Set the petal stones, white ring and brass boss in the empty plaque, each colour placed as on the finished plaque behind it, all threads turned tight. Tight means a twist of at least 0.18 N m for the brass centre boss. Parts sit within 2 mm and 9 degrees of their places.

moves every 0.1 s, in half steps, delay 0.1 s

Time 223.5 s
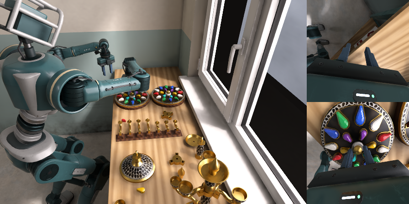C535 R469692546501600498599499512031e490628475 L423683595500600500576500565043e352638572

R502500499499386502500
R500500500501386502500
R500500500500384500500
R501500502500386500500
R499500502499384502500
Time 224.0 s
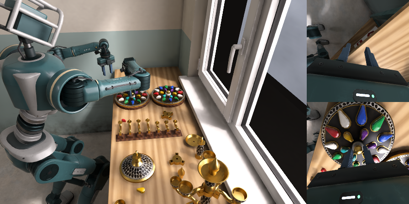C535 R469692546502600500536499593031e490627474 L423683595500600500576500565043e352638572

R500500500499384502500
R500500500500384500500
R500500500500386500500
R500500500499388502500
R500500500499386502500
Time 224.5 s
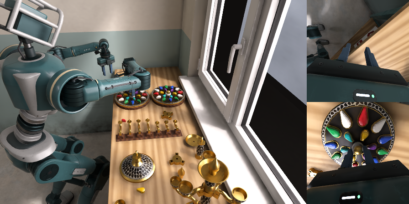C535 R469692546501600501434500575031e491626474 L423683595500600500576500565043e352638572

R500500500500384500500
R498500501500390500500
R500500500498426501500
R500500500498462501491
R500500500500484500500
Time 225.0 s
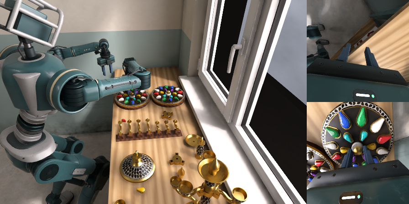C535 R469692546500600501400500497031e491625474 L423683595500600500576500565043e352638572

hold
hold
R500500500500506500500
R500500500500532500496
R500500500500560500500
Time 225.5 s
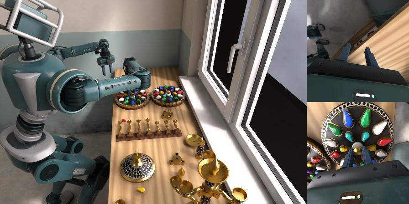C535 R469692546499600501400499497025e491625474 L423683595500600500576500565043e352638572

R500500500502586499500
R500500500501602498500e501496498
R500500500499610498500
R502500499499610498500
R502500499499610498500
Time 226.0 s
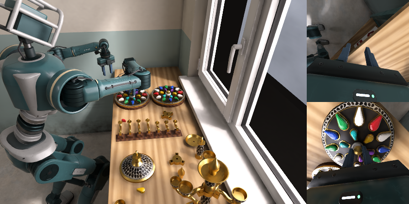C535 R469692546501600501435499576025e491626474 L423683595500600500576500565043e352638572

R502500499499610498500
R502500499499610498500
R501500498499610498500
R501500498499612498500
R501500498499610498500
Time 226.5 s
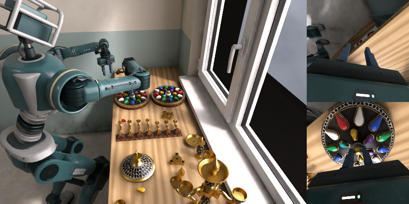C535 R469692546501600500533500594025e490627475 L423683595500600500576500565043e352638572

R501500498499610498500
R501500498499612498500
R501500498501612498500
R501500496499610498500
R501500496499612498500e501498498
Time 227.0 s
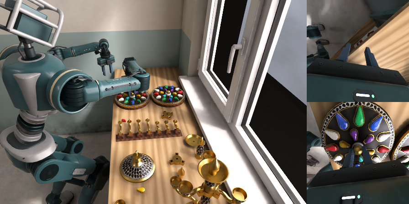C535 R469692546500600499598500518025e490629475 L423683595500600500576500565043e352638572

R501500496499610498500
R499500496499610498500
R499500496498612499500
R499500496498610499500
R499500496498612499500
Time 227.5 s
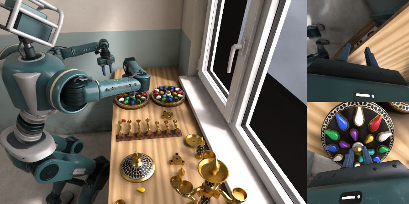C535 R469692546499600499565500424025e490630474 L423683595500600500576500565043e352638572

R499500496498610499500
R499500498499610498500
R499500498499610498500
R499500498500610500500
R499500498500610500500
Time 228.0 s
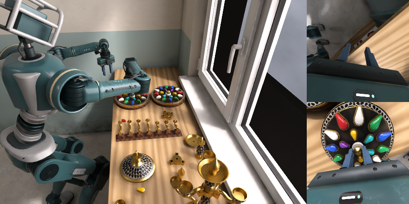C535 R469692546499600500467500406025e490632473 L423683595500600500576500565043e352638572

R499500498500604500500
R499500498500566500500
hold
R499500498500504500500
hold
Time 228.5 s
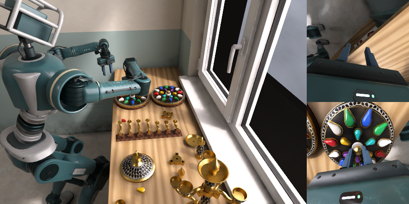C535 R469692546498600501419499441025e490633473 L423683595500600500576500565043e352638572

hold
R499500498499498498510
R499500498499498498506
hold
hold
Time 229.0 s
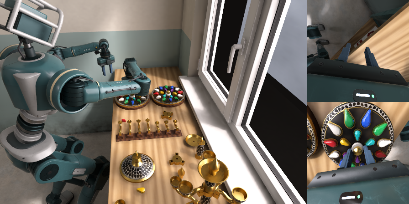C535 R469692546499600501419500441031e490633473 L423683595500600500576500565043e352638572

R501500502501492502500
R501500502501452502500
R500500500500408500500
R498498501500390500500
R498500501499386502500
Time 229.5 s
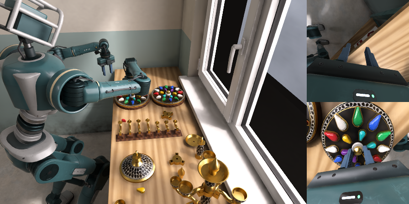C535 R469692546499600500454500411031e490632473 L423683595500600500576500565043e352638572

R499502498499386502500
R499500498500384500500
R500498500500386500500
R500500500498386501500
R500500500499384502500
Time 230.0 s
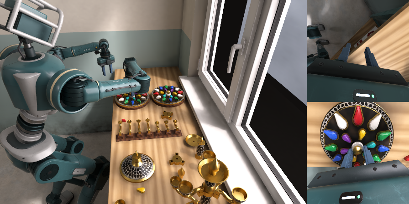C535 R469692546499600498557499418031e490630474 L423683595500600500576500565043e352638572

R502500499501386502500
R502500499501386502500
R502500499500386500500
R501500502500386500500
R501500502499384502500
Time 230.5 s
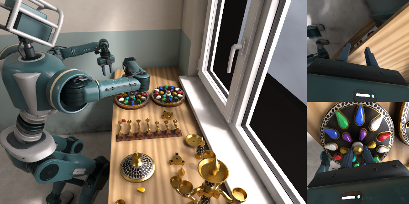C535 R469692546501600498599499512031e490628475 L423683595500600500576500565043e352638572

R500500500499386502500
R500500500501386502500
R500500500500386500500
R500500500500386500500
R500500500499386502500
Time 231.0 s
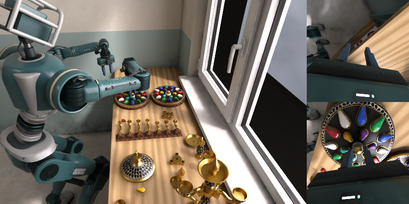C535 R469692546502600500535499594031e490627474 L423683595500600500576500565043e352638572

R500500500499386502500
R501500502500386500500
R500500500500386500500
R500500500499384502500
R498500501499384502500
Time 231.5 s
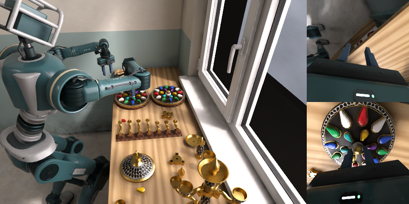C535 R469692546501600501434500575031e491626474 L423683595500600500576500565043e352638572

R498500501500386500500
R500500500500392500500
R500500500498424501500
R500500500498462501491
R500500500500486500500
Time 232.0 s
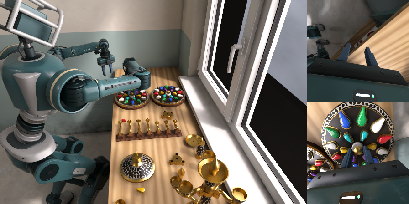C535 R469692546499600501400499497031e491625474 L423683595500600500576500565043e352638572

hold
hold
R500500500500506500500
R500500500500530500496
R500500500500560500500
